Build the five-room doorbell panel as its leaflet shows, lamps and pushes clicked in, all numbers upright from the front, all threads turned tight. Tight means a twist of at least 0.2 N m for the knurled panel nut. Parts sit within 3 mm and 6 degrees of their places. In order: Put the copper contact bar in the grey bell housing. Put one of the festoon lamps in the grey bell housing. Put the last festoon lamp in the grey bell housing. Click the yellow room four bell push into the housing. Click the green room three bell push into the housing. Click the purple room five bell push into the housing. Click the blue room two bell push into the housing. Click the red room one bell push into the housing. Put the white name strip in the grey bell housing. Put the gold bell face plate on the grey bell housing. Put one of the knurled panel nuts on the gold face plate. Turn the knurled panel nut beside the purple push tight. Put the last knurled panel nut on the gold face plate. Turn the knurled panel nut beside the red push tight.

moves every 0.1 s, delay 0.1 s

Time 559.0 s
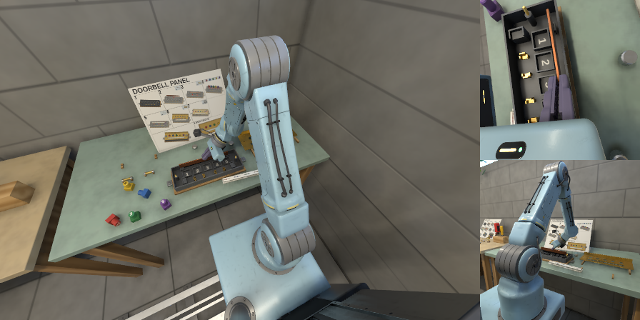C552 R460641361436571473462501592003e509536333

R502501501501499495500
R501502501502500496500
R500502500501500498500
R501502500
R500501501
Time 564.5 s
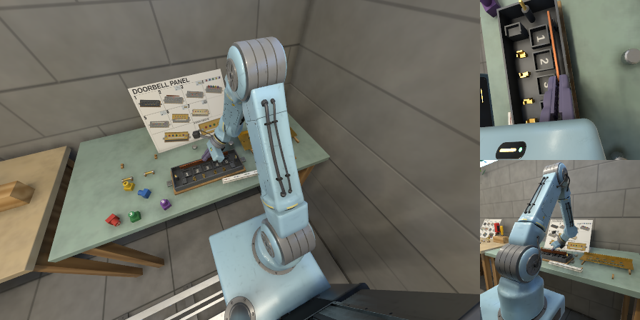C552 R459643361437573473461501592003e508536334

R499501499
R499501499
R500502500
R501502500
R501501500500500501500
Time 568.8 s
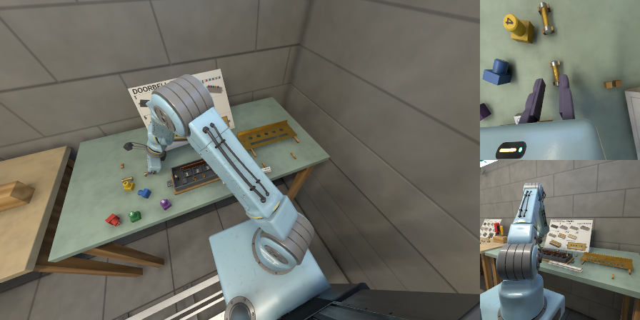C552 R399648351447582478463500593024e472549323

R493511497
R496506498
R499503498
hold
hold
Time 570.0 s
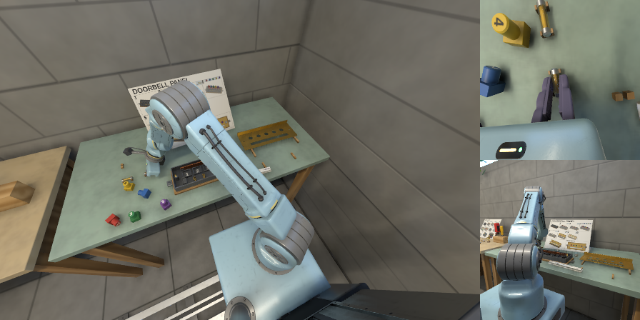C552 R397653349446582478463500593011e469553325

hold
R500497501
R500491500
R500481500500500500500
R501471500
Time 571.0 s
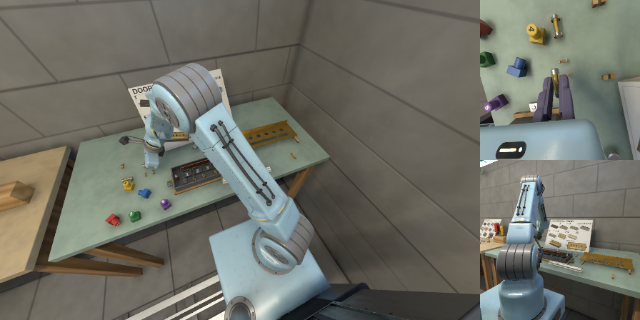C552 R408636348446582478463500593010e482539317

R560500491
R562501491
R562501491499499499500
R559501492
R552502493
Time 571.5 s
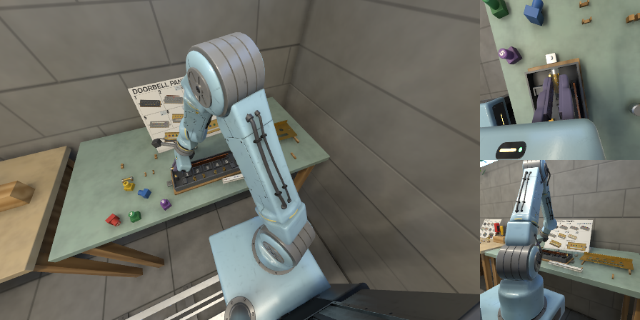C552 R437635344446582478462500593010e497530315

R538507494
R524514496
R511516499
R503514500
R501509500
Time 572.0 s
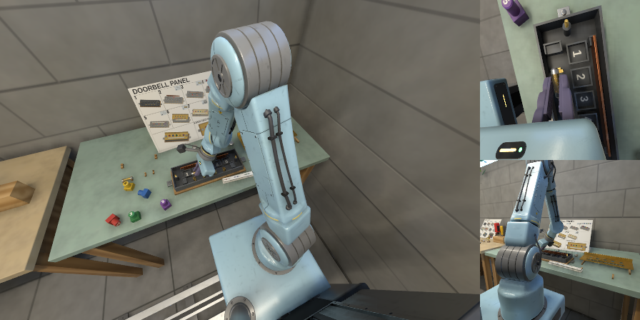C552 R455640341447582477462501592010e504528317

R500504500
R500501500
hold
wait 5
R500501500
R500503500
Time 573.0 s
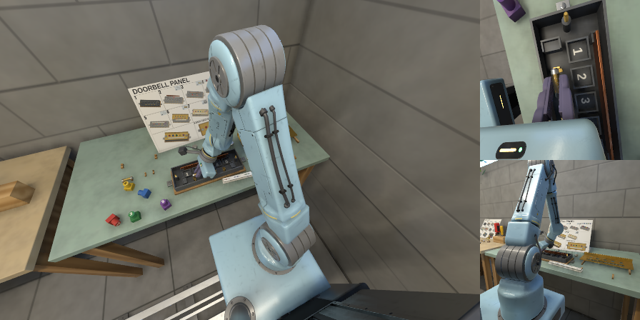C552 R455642341447582477462501592010e503529319

R501505500501499499500
R501506500
R500506500500500499500
R500505500500500498500
R500504500
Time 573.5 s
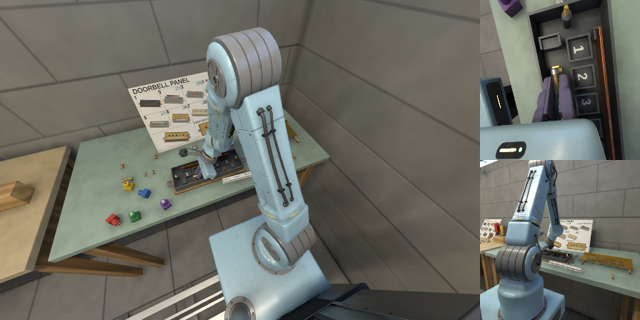C552 R455645341448582477461501592010e502530320

R501503500
R501503500
R500503499
R500503500
R500502500
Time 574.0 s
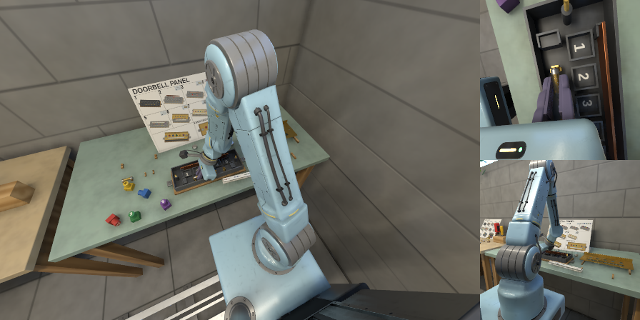C552 R456647341449583477461501592010e501531321

R500501500
hold
hold
R500501500
R500502500
R500504500
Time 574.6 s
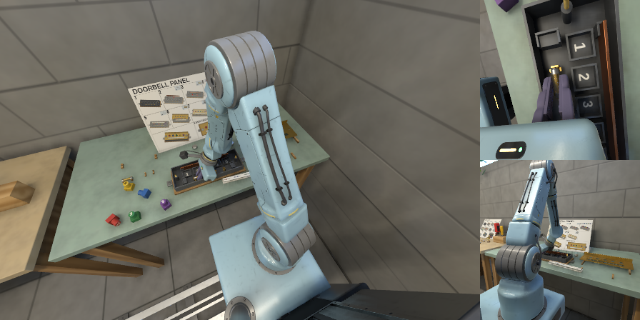C552 R456648341449583477461501592010e500532322

R500505500
R500506500
R500507500
R500508500
R500509500
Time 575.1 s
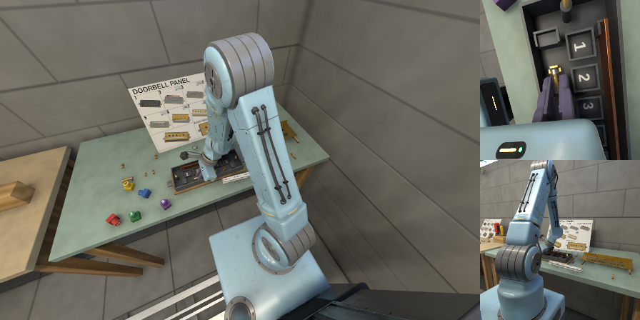C552 R455649341449583477461501592010e500532323

hold
hold
R500507500
R500505500
R500504500
R500502500
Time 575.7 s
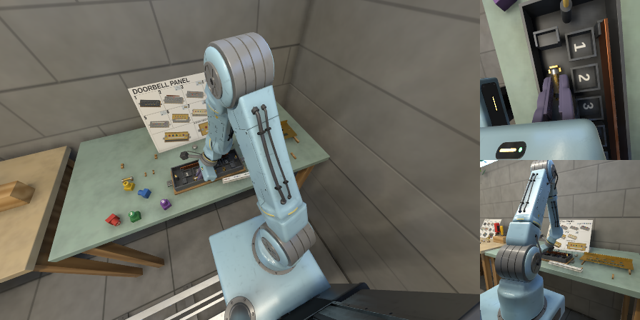C552 R455649341449583477461501592010e500532323

R500501500
R500500501
hold
hold
hold
hold
hold
R500499501
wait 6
R500500500
hold
hold
hold
R500500500500500500510
R500500500500500500506
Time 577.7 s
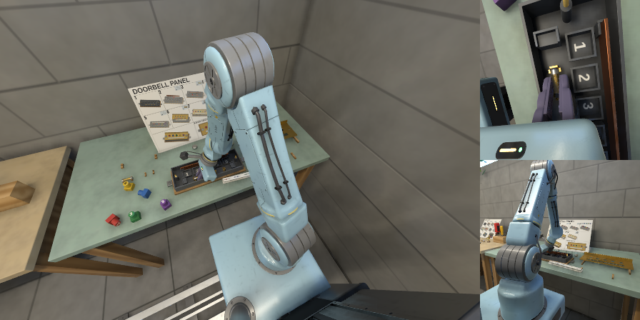C552 R456649341449583477461501592010e500532323

hold
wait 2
R500499500
R500498501
R500498501
R500496500
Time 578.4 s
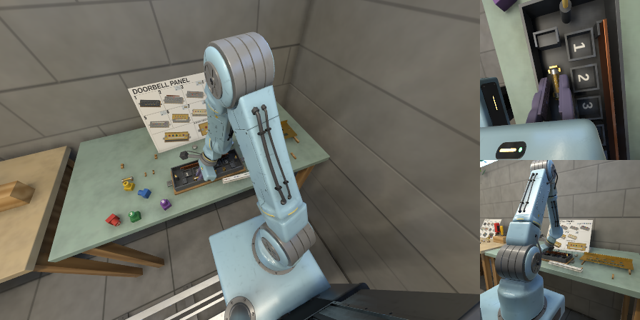C552 R455648342449583477461501592016e500532322

R500490500
R500483500
R500479500
R500477500
R500481500
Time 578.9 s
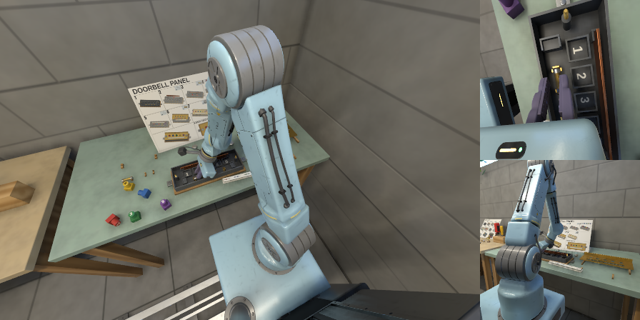C552 R455642342449583477461501592016e503529317

R500486500
R500491500
R500495500
R499498500
hold
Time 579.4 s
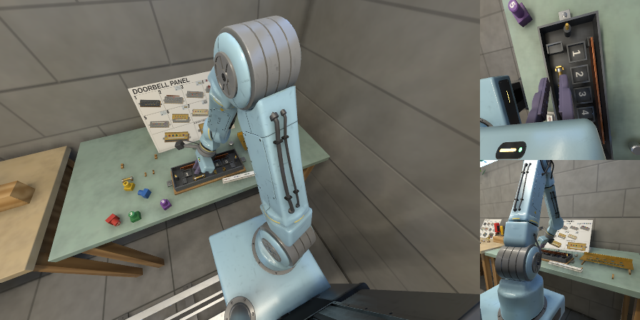C552 R456635342449583477461501592016e506526312

hold
hold
B500502500
B500507500
R500500500 B500513500
B500519500
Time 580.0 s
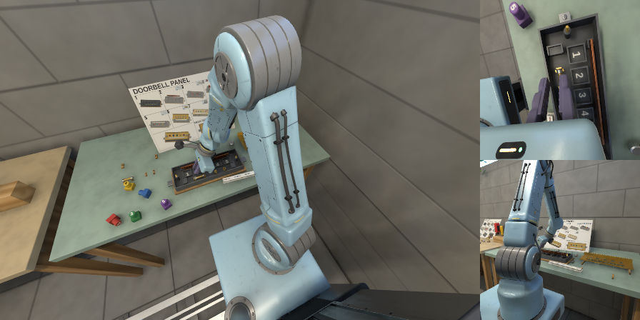C552 R455634341449583477461501592016e505525312

B500524500
B500530500
B499535500
B499540500
B500544500
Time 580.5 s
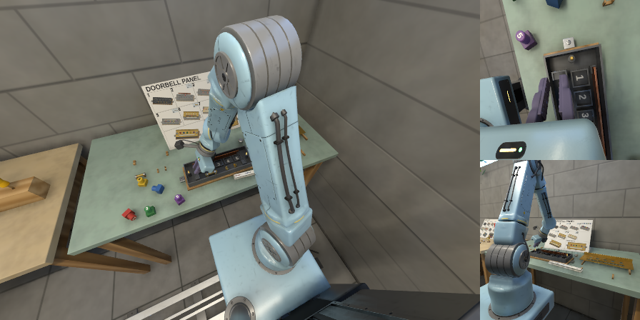C552 R455634341449583477461501592016e506525312

B500548500
B500553500
B500557500
B500559500
B500563500
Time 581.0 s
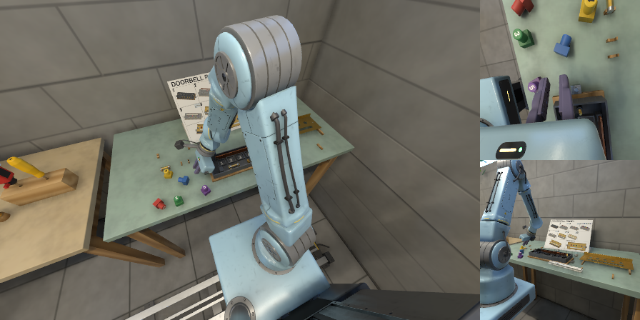C552 R455634342449583477461501592016e506525312

B499565501
B499567501
B500568500
B500569500
B500571500
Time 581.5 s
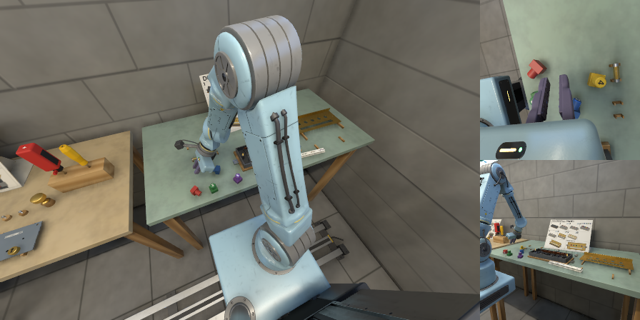C552 R455634342449583477461501592016e506525312

B500571500
B500570500
B500570500
B500567500
B500565500
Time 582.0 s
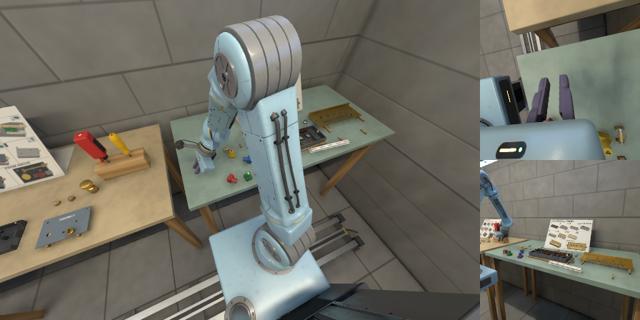C552 R456634342449583477461501592016e506525312

B499564500
B499562500
B500558500
B500554500
B500552500
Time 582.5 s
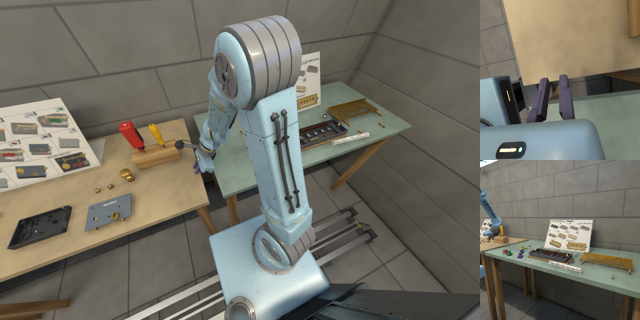C552 R455634342449583477461501592016e506525312

B500547500
B500543500
B500537501
B500532500
B500527500
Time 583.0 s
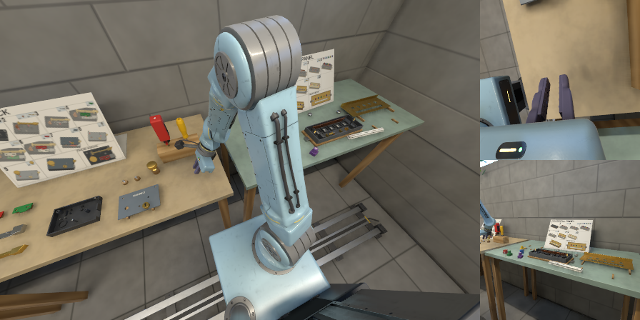C552 R455634342449583477461501592016e506525312

B500522500
B500517500
B500511500
B500505500
hold
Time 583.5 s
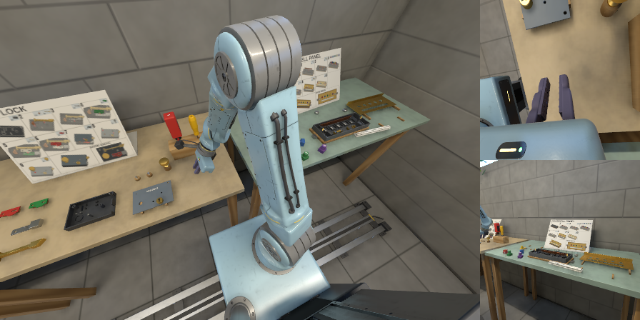C552 R455634342449583477461501592016e506525312

hold
hold
hold
R504500502500496500508
R509501505500491500500
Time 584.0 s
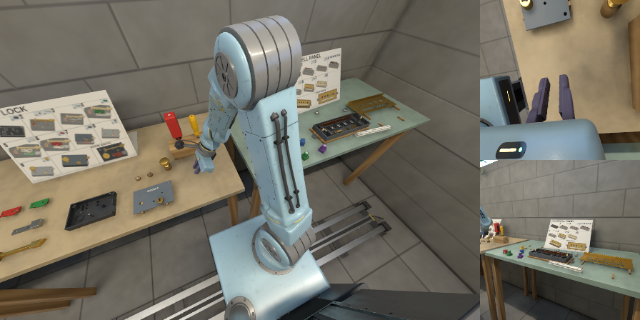C552 R456634342449583477460501592017e506525312

R517501511500483501500
R524502515499476501500
R529502518499471501500
R531502519499468501500
R533502520498467501500
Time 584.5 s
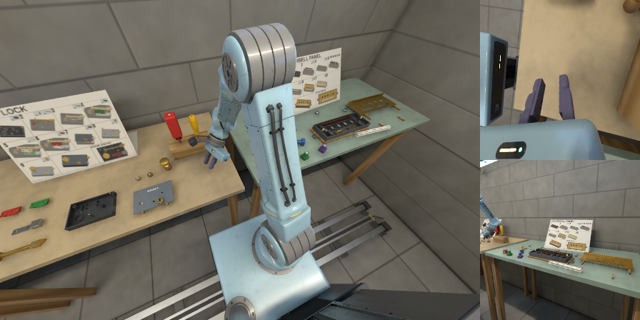C552 R467635349461582457427501568024e508529321

R534503521498467501500
R534503521498466500500
R533502521498467500500
R534502522498467500500
R535502522498467500500
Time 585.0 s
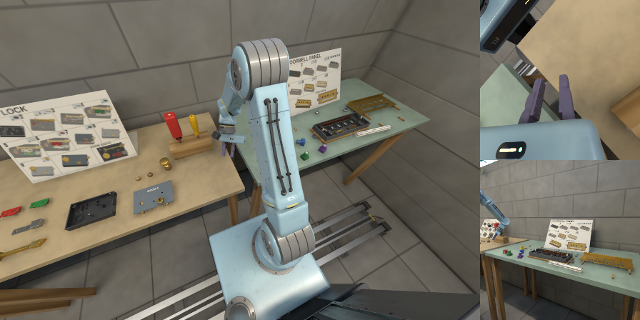C552 R488636362497579439400501505024e510539338

R534502523498466500500
R534502523498466499500
R533502523499467499500
R534502524499467499500
R534502525499466498500
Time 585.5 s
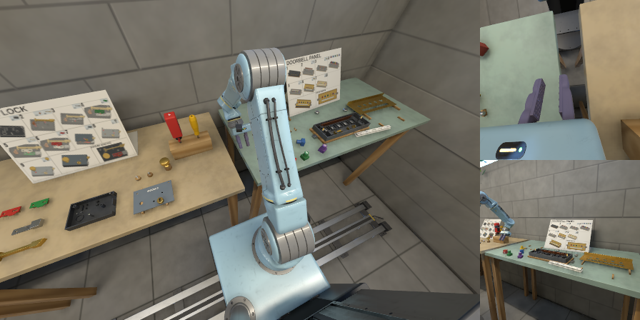C552 R505637374531577445413500451024e511543344

R534502526499466498500
R532502526499467498500
R533502526499466498500
R533502526499466498500
R532501527499466498500
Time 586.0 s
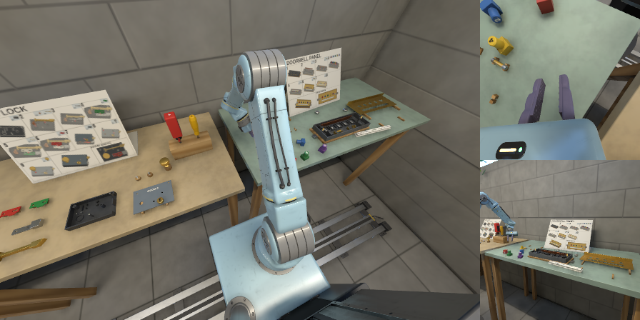C552 R524638388561575472459500409024e512544345

R531501528500466497500
R530501527501467497500
R529502526501468498500
R526502524501470499500
R519502519500476499500
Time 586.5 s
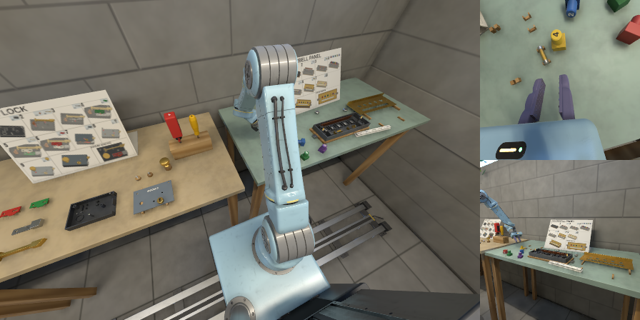C552 R540639403569572513519500402024e517541343

R513502513500483499500
R507504506501491500500
R502505502501497500500
hold
hold
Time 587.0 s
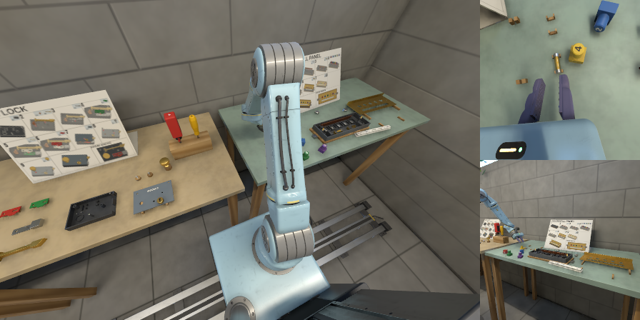C552 R545641408565571527539500408024e520540343

hold
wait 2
R502502501
R505505502
R509510503500501500500
R512513504
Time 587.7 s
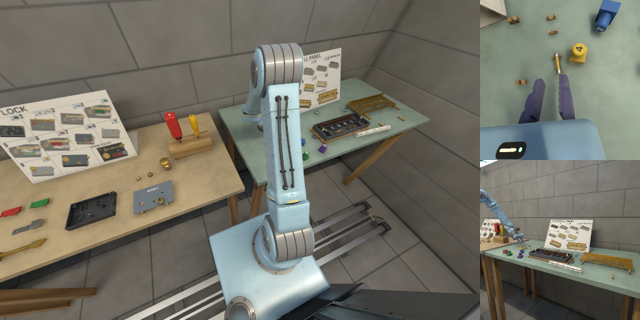C552 R547642409565571527539500408024e521542345

R513514505
R512514505
R511514505
R511514504
R508509504
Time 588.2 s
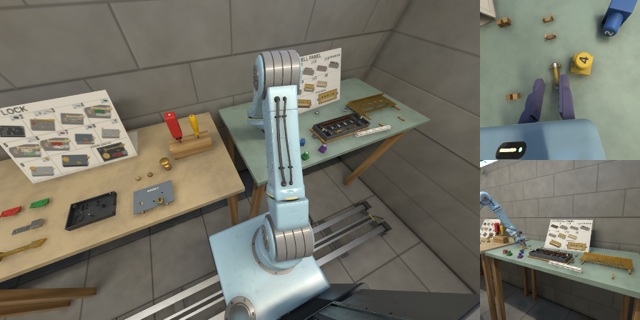C552 R553649411565571527538500408024e522546350

R505506503
hold
R500501501
hold
hold
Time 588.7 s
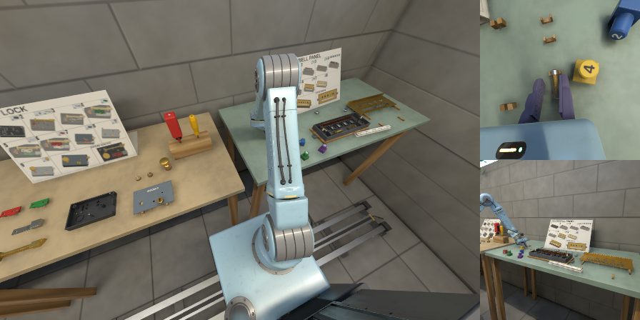C552 R555652412565571527538500408024e523549352

hold
hold
R500500500500500500476
hold
hold
hold
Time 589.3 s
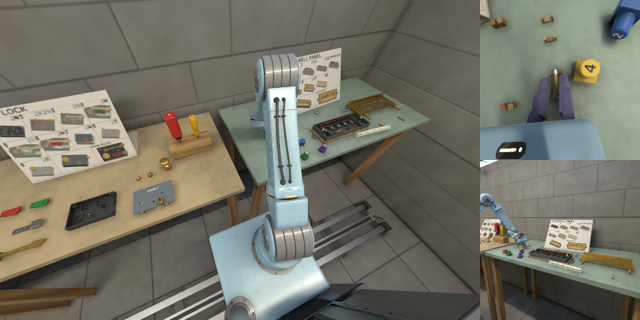C552 R555652412565571527538500408011e523549352

hold
hold
R500497500
R500492500
R501484499
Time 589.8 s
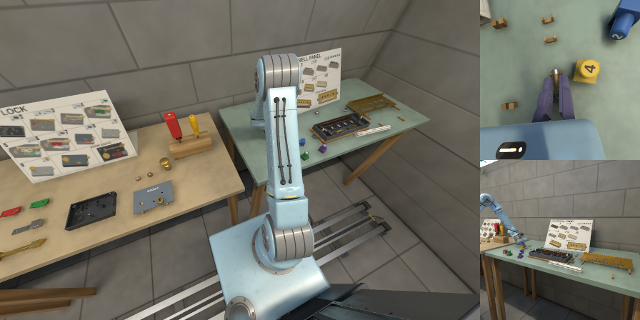C552 R555652412565571527538500408010e523548352

R502475500
R508473500
R519478502
R534486503
R547494504e526499500
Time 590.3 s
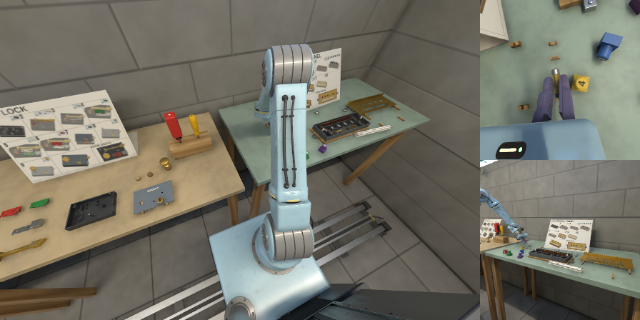C552 R561640413565571527538500408010e526542346

R556499504e530503503
R559500504e529505504
R559499505e529506504
R559500505500500499500e530508505
R559500504
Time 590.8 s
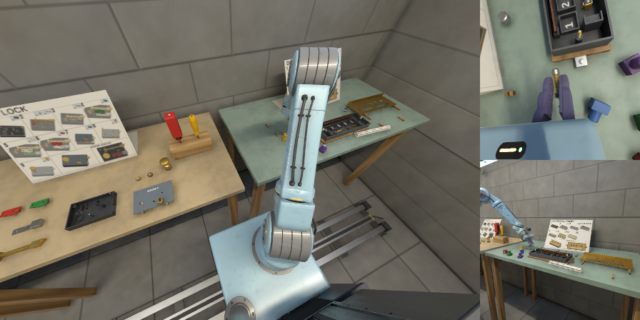C552 R592639416565571526538500407010e542543347

R558500504500500500500
R559499504
R560499505
R559499505
R559500505500500499500
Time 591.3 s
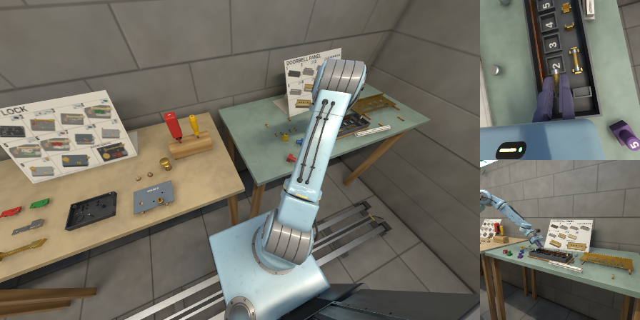C552 R625639418565571526537499407010e560550349

R557500504
R552500504
R543500504
R531503503
R517505502
